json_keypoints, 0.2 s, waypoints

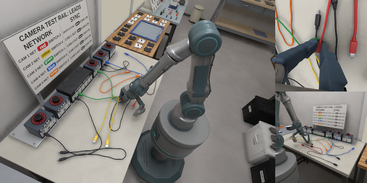R 407 -120 18, 26 -33 -91, -57 70 -42, 11. Base. Camera 483 512 842, -16 -65 -74, -98 5 17
{"arm": {"points": [376.0, -80.5, 127.2, 416.1, -130.9, 24.8, 398.4, -109.2, 11.8]}, "base": [0.0, 0.0, 0.000]}

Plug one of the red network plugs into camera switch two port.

{"arm": {"points": [375.5, -75.3, 123.9, 421.2, -131.9, 26.8, 400.9, -106.9, 9.5]}, "base": [0.2, 0.2, 0.000]}
